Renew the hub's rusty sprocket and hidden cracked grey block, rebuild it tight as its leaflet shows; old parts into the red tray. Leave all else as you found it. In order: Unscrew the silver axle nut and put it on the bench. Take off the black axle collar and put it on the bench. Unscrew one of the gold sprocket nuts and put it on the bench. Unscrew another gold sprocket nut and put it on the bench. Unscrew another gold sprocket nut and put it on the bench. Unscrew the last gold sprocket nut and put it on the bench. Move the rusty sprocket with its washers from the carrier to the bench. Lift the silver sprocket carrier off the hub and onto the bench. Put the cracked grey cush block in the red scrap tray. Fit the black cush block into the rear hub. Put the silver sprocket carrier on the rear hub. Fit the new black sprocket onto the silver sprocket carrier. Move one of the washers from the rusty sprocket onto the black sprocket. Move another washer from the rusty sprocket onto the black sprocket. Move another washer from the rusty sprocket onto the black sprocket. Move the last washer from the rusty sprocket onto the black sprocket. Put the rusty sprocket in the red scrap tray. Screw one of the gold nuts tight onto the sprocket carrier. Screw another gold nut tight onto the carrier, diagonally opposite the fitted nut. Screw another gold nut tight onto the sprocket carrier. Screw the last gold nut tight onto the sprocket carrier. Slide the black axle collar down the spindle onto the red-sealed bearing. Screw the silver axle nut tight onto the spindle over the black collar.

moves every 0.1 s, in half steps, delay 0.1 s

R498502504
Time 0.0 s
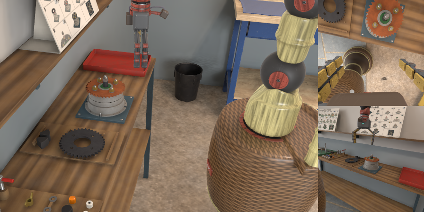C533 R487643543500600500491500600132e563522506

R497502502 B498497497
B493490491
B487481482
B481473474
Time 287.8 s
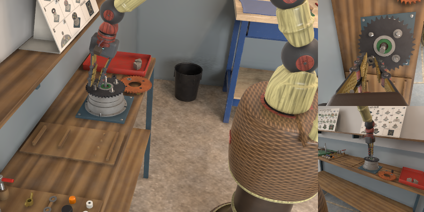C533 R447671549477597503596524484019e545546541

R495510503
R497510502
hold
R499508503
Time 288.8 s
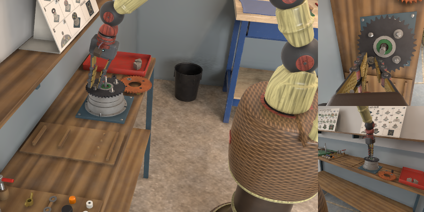C533 R447672549477597504596524484019e544546541

hold
hold
hold
hold
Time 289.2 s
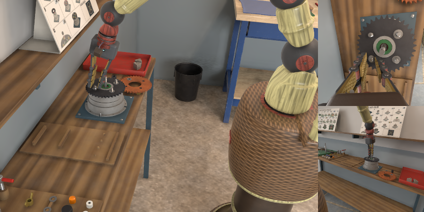C533 R447672549476597504596524484025e544546541

hold
hold
R497494502
R498482504499500498511
R498460508
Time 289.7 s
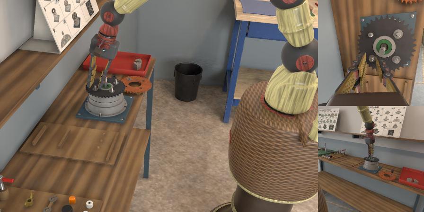C533 R447671549476597504596524484025e545545541

R503446517
R515450540500502500500
R528474565499506498500
R536504588499516498500
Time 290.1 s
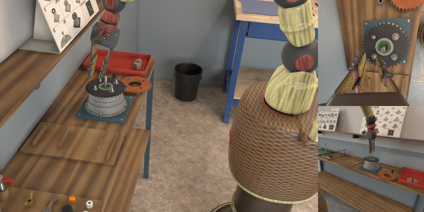C533 R450660554476597504595524483033e551540544

R543530598500526496500
R543550598500536496500
R541560595501542497500
R541568592501544497500
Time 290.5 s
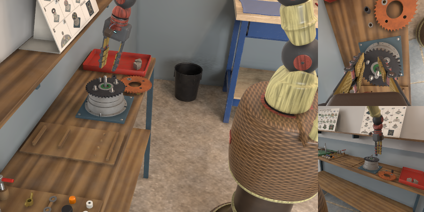C533 R460666574479597507590522462036e552542552

R540568590502544499500
R541568592502544499500
R540568590502544499500
R535566582503540501500
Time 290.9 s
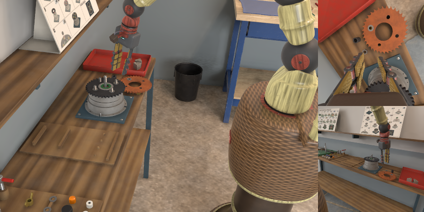C533 R470680594483598514573522435036e550548561

R529560567504532500500
R517546544504522500500
R504528523503512501500
R498512508
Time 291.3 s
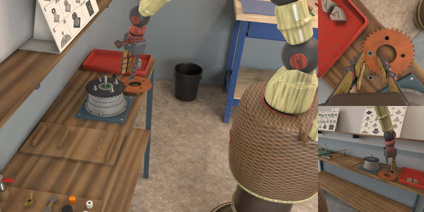C533 R476690606486597518558523422036e548553566

R498506504
hold
hold
R499510505
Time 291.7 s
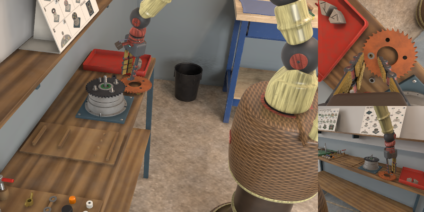C533 R477691606486597519557524421036e548554566

R501516506499502498500
R501522506501504497500
R500522507
R499522505500502500500
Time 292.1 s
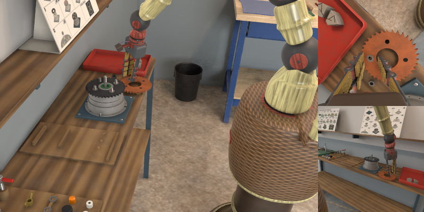C533 R477695606487597520556523421036e547556567

R498522504
R498518501
R500510500500500500489
R502508496
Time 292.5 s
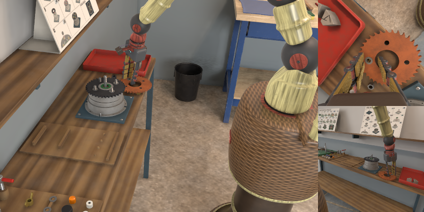C533 R478697606486597520555524420036e546557567

R505506490
R505508490
R504508495
R500510500
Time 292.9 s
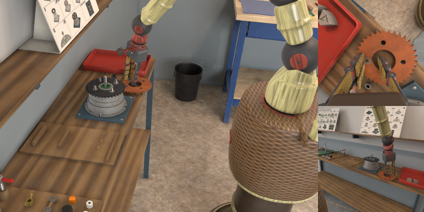C533 R479697604486597520555525421029e547556566

R498512504
hold
hold
hold
R498514504498500497493
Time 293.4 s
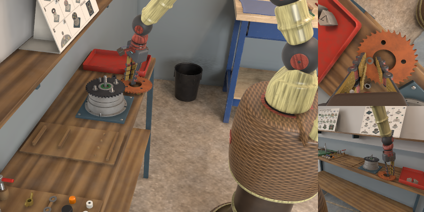C533 R479697604486597520555525421025e547556566

hold
hold
hold
hold
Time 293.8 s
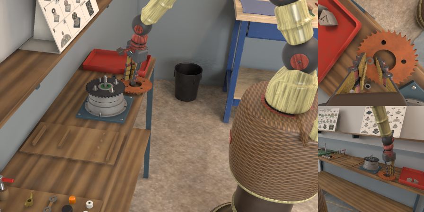C533 R479697605486597520555525421021e547556566

hold
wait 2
R500510500
R500506500
R501500502
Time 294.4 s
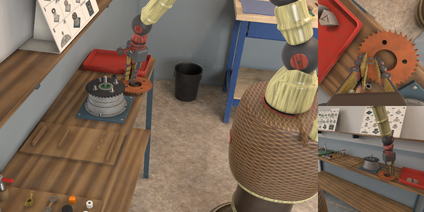C533 R479697605486597520555524420019e547556566

R499494503
R498490504
R498492504
R496498505
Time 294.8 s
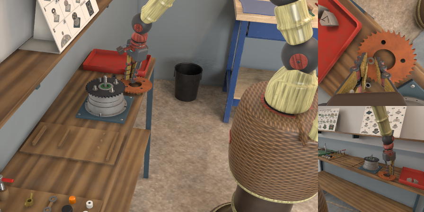C533 R479695604487597520556524420019e548554566

hold
hold
hold
R497496502
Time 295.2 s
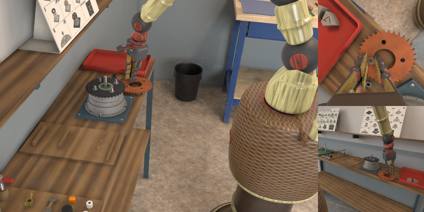C533 R479694604487597519556524420019e548554566

R497488502
R498476504
R497468502
R492456498500496500500
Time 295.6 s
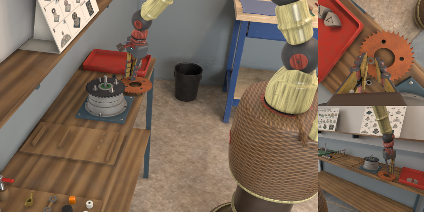C533 R479689604487597520556524420019e550551565

R487452489500492500500
R478446478499486498500
R471448468499480498500
R465450461499476498500
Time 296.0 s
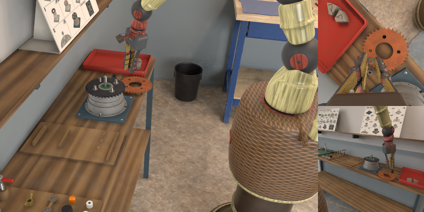C533 R476679600485597519562524425019e554545560

R461456454499470498500
R456466447499468498500
R452476443500466500500
R451488441498464501500
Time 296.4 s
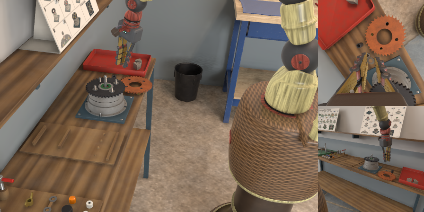C533 R467669587481597515579524444019e554542554

R451498438497462499500
R453502442497464499500
R455504445500466500500
R459504452500470500500
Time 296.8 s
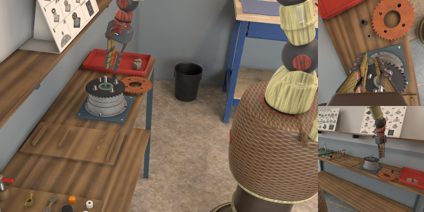C533 R457668574478597509591524467019e550543550

R465506458497474499500
R471510468498480501500
R478516478498484501500
R486520488497490499500
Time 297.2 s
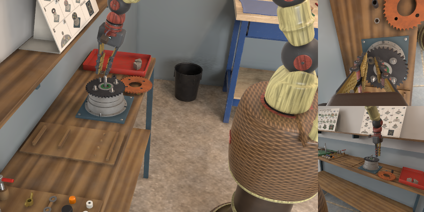C533 R452668566477597505595524481019e547545548

R491516496500496500500
R494510501
R497506502
hold
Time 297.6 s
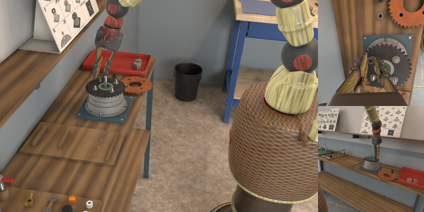C533 R450670565476597504596524484019e546546548

R497506502499500498500
hold
hold
R498504504
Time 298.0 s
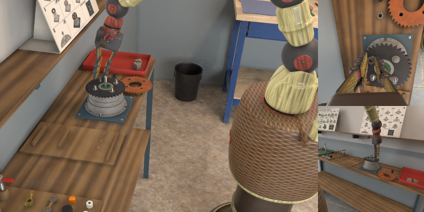C533 R450671565477597504596524484019e546546548

hold
hold
hold
R495508503
hold
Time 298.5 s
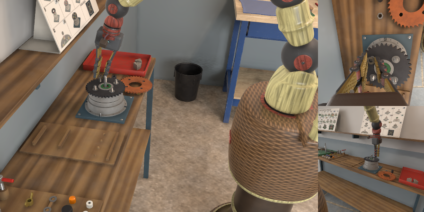C533 R450671565476597504596524484019e546546548

R498510504
R498508504
R498508504
R495508503
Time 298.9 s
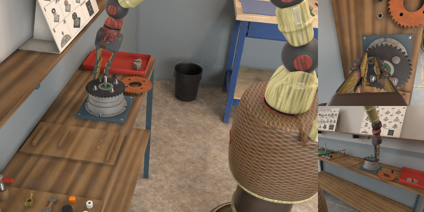C533 R450672565476597504596524484019e546547548

hold
R498508504
R498506504
hold
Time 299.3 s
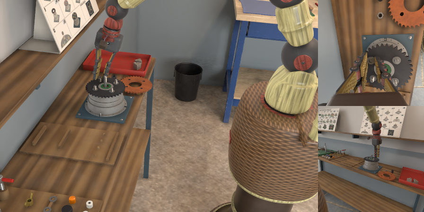C533 R450672565477597504596524484018e545547549

hold
hold
hold
R497504502500500500507
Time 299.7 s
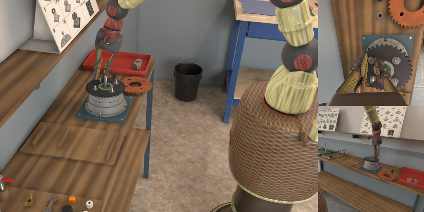C533 R450672565476597504596524484018e545547549

hold
hold
hold
hold
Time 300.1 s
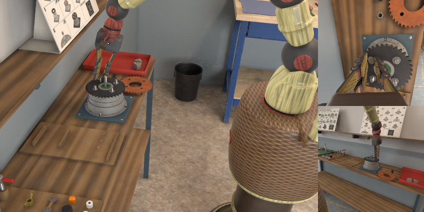C533 R450672565476597504596524484023e545547548

hold
hold
hold
R498498504499500498534
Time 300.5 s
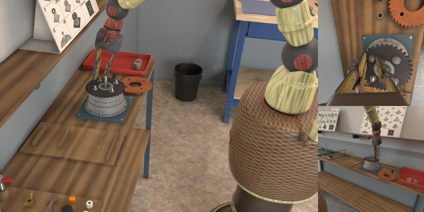C533 R450672565476597504596524484025e545547548

R500488507499498498500
R511480514502492499500
R526480524505482497500
R538486533510458494500
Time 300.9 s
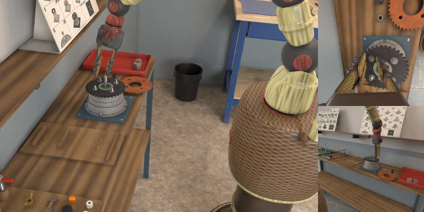C533 R453668567477597504597524492034e549544549

R545496540514432492500
R545508540516414488500
R544516539520404486500
R542522535518398487500
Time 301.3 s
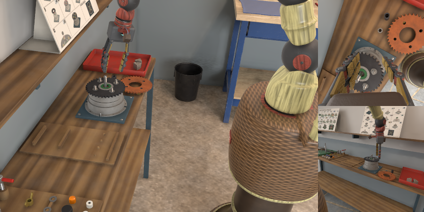C533 R465668576482598503579513560059e553542552

R542526535516398488500
R543530537516398488500
R542530538514398489500
R541530536512396488500
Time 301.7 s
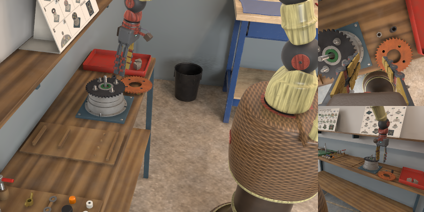C533 R474673582487599502524501597059e555543557

R543530537512396488500
R542530535510398489500
R542528535508398490500
R543530537505396490500
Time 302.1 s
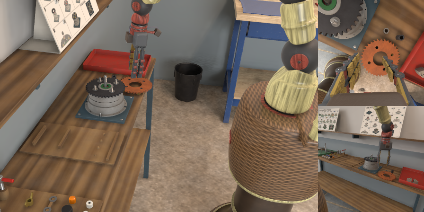C533 R484679589493600501449496586059e556544561

R542530538504398491500
R537530534502404492500
R532528530502416492500
R522524522501442495500
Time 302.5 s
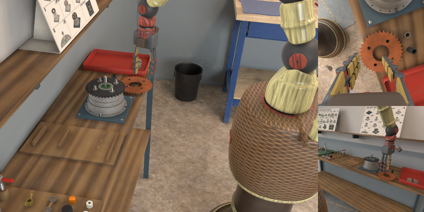C533 R493684596498600499405499531059e556547566

R510516513501468497500
R503510505501486497500
hold
hold
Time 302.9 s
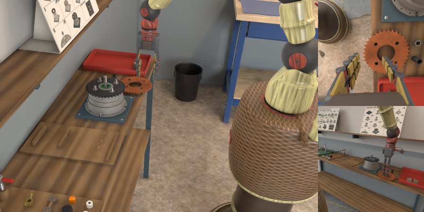C533 R496686597500600500401500516059e556547567

hold
hold
R495512503
R497522502
R497536499
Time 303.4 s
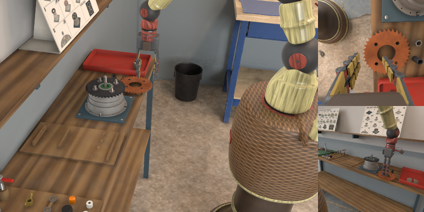C533 R496688597500600500401500516059e555549567

R497544499
R498544501
R498534501
R498524501
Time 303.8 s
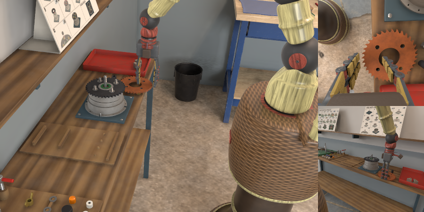C533 R496696597500600500401500516059e552553569

R498516501
R498510504
R496506505
hold
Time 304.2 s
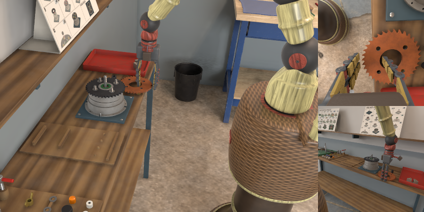C533 R496698597500600500401500516059e551554569

R495504503500500500476
hold
hold
hold
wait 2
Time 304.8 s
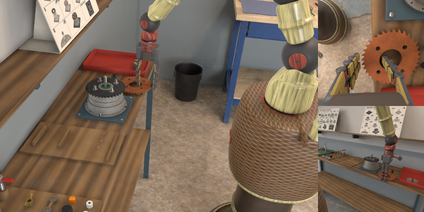C533 R496698597500600500401500516053e551554569

hold
hold
hold
hold
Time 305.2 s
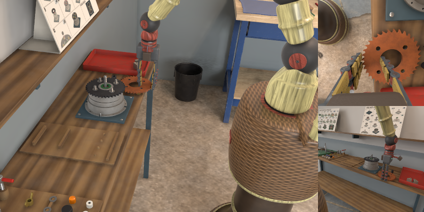C533 R496698597500600500401500516046e552554569

hold
hold
R497498502
R497492502
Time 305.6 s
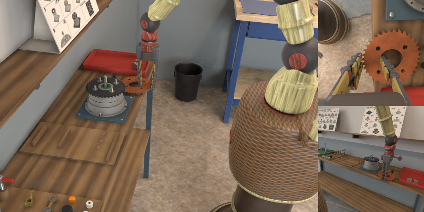C533 R496698597500600500401500516045e552554569

R496480505
R492468507
R489462516
R483462529
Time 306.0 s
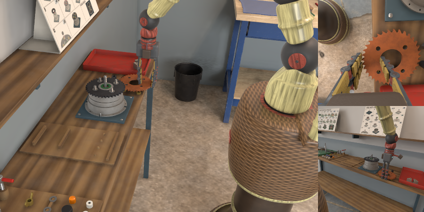C533 R496693597501600499401501516045e553551569

R471470548
R461484563
R455496576
R449500582
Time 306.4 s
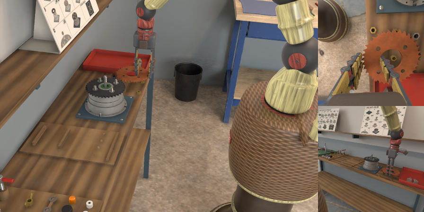C533 R490688607501600499401501516045e551555574

R448500585
R450498584
R450498584
R449498586
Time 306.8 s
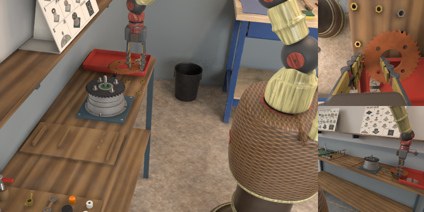C533 R480688625501600499401501516045e545566584

R449500586
R448500585
R453500577
R459498564
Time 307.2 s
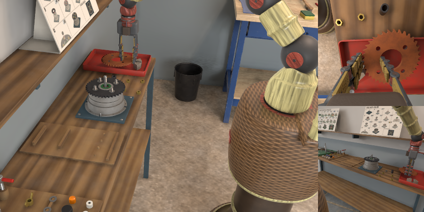C533 R471688643501600499401501516045e540581593

R470500546
R477500532
hold
R492498510501502502500
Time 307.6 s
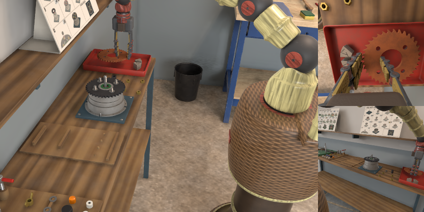C533 R466688650501600499401501516045e538587596

R492498507
hold
hold
R490506506500500504500
